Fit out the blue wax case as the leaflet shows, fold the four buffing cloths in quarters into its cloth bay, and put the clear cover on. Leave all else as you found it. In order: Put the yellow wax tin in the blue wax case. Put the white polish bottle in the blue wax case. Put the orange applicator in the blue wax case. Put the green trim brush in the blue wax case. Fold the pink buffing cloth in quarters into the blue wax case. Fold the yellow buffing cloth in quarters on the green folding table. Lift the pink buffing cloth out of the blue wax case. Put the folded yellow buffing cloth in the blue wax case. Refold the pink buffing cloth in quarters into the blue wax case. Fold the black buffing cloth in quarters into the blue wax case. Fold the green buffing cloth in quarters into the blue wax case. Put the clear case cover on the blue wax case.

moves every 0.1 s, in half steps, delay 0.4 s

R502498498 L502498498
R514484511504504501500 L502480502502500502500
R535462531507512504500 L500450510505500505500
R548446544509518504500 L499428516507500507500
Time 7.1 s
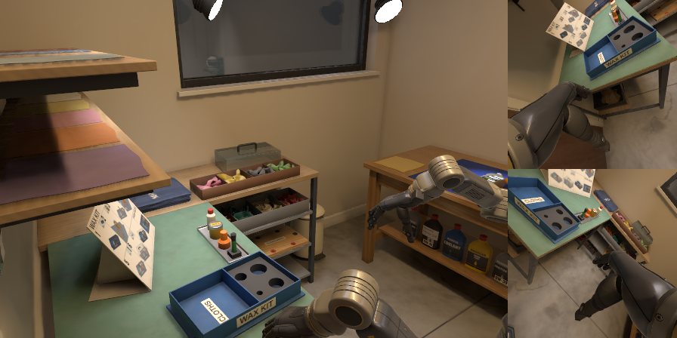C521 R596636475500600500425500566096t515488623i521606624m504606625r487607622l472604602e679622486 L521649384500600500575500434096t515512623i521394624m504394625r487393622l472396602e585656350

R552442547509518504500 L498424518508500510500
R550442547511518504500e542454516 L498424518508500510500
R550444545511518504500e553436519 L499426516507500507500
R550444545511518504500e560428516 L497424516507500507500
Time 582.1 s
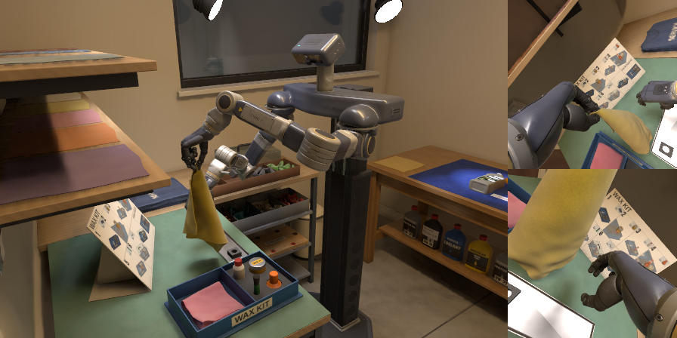C521 R446657551492599494420490441044t515517624i523577625m507576625r490540566l479539559e483645639 L452596516495600501600505494000t515461625i524451625m506451625r490457556l478458551e542570470

hold
hold
hold
hold
hold
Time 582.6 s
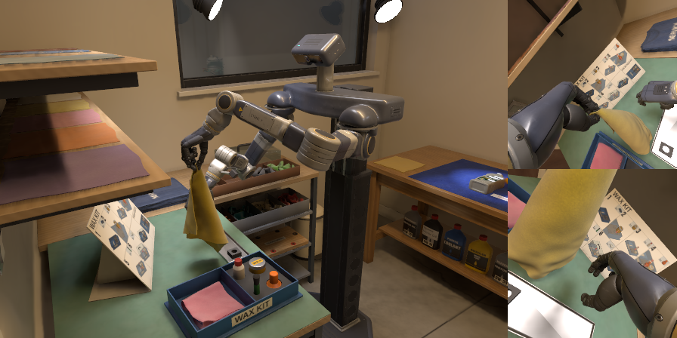C521 R446657551492599494420490441044t515517624i523577625m507576625r490540566l479539559e483645639 L452596516495600501600505494000t515461625i524451625m506451625r490457556l478458551e542570470

hold
hold
hold
hold
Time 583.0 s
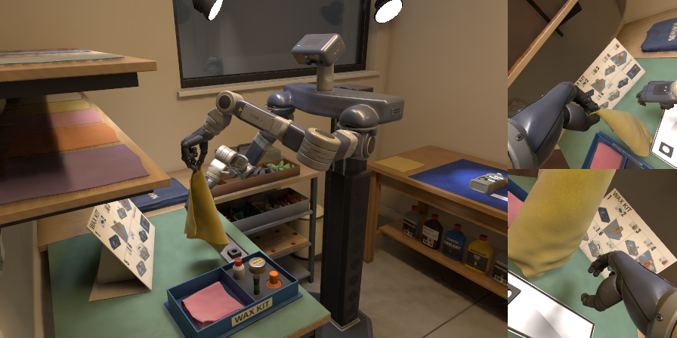C521 R446657551492599494420490441044t515517624i523577625m507576625r490540566l479539559e483645639 L452596516495600501600505494000t515461625i524451625m506451625r490457556l478458551e542570470

hold
hold
hold
hold
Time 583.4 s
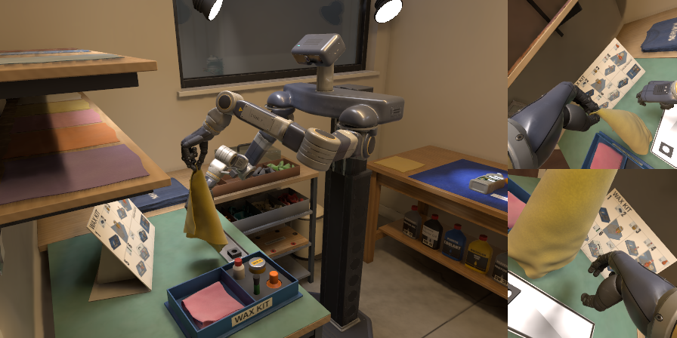C521 R446657551492599494420490441044t515517624i523577625m507576625r490540566l479539559e483645639 L452596516495600501600505494000t515461625i524451625m506451625r490457556l478458551e542570470

hold
hold
hold
R500498502500500498500t500502500i500498500m500498500 L504498501498506502500
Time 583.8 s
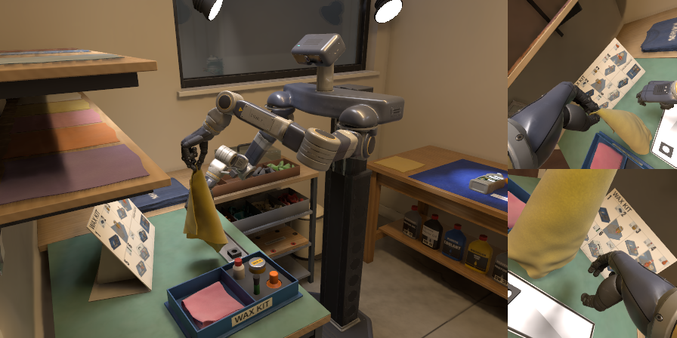C521 R446657551492599494420490441044t515517624i523577625m507576625r490540566l479539559e483645639 L452596516495600501600505494000t515461625i524451625m506451625r490457556l478458551e542570470

R500496502498500498500t500503500i500499500 L506496501497512504500
R497494504496498497500t500509499i500496500m500495499r500501498l500500499 L507496504497518505500e510508492
R497492504495498495500t500502500i500499500m500498499r500501500l501500500 L507496504496522507500e510510492
R495492505495498495500t500499500m500501500 L509496504496524507500e510512492
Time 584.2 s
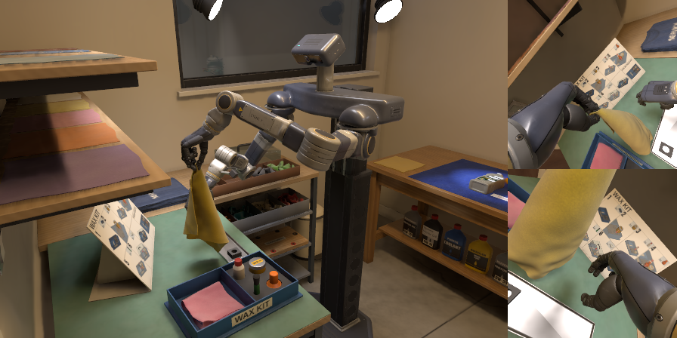C521 R446657551492599494420490441044t515517624i523576625m507576625r490540566l479539559e483645639 L452596516494600500600506494000t515461625i524451625m506451625r490457556l478458551e542570470

R493492505495496495500r500500501l500500501 L509498504496524507500e508520491
R493492507495496493500 L507498504496524507500e505520493
R493492507493496493500 L508498502495524507500
R493492507493496493500 L508496502495524507500
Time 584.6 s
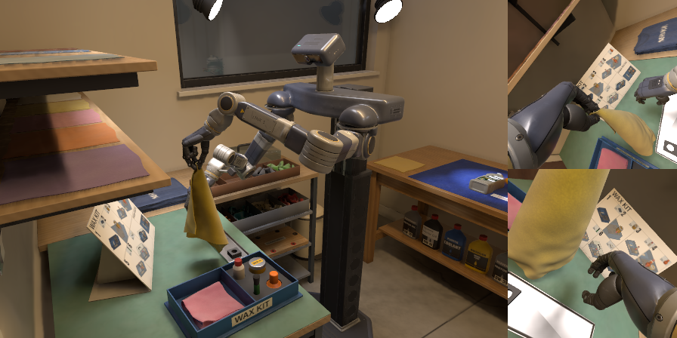C521 R445656551496599491420491440036t515522624i523574625m507572625r490541565l479539559e483644640 L452596516490600499597509479000t515461625i524451625m506451625r490457556l478458551e544572468

R493490507494496491500 L509496504496524507500
R493490507493498493500 L509496504496524507500
R493490507493498493500 L510498502496524507500
R493490507493496493500 L508498502496522507500
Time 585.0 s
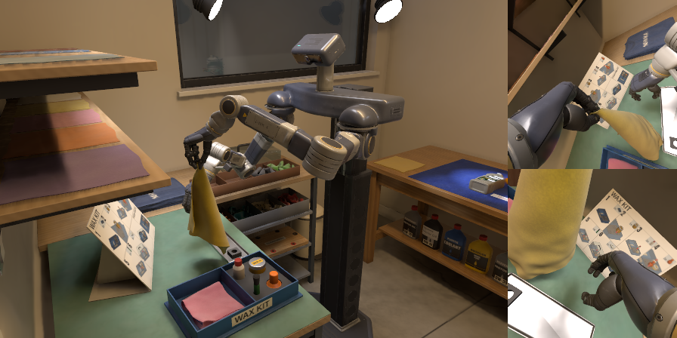C521 R443654552502599486422493438040t515519624i523574625m507575625r490540566l478539560e483644641 L454596517484599497590514459000t515461625i524451625m506451625r490457556l478458551e546576467

R493492505493496493500 L507496504496522507500
R493492505493496493500 L507496504495524507500
R493490507493496493500 L510498502494526509500
R490490508493496493500 L510498502496526509500e500516498
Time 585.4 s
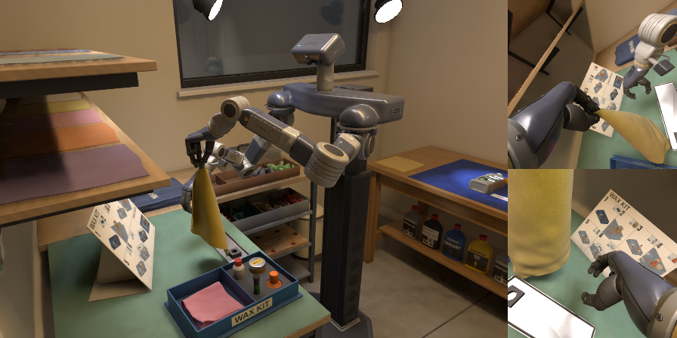C521 R441652553508598482423494437040t515519624i523574625m507575625r490540566l478539560e483643643 L455595517478598498582517445000t515461625i524451625m506451625r490457556l478458551e547581466

R493492507493496493500 L508496502496524507500e502510498
R493492507493498493500 L507496504496522507500
R493490507493498493500 L509498504495524507500
R493490505495496493500 L509498504495524507500
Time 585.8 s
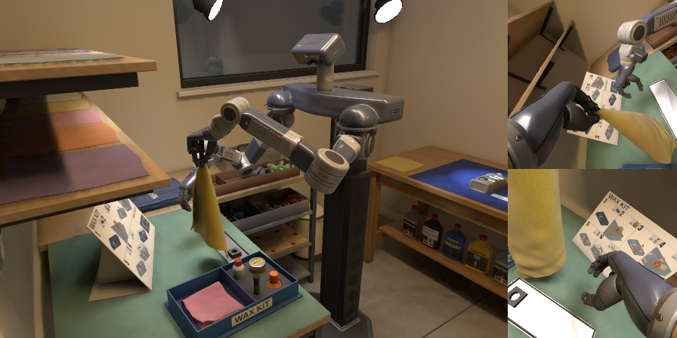C521 R439651554514596478425496434040t515519624i523574625m507575625r490540566l478539560e482642644 L456595518472596499569519430000t515461625i524451625m506451625r490457556l478458551e547585465

R493492505495496493500 L508498502496524507500
R493492505493496493500 L508498502496524507500
R493490507493496493500 L508496502495524507500
R493490507493496493500 L508496502495524507500
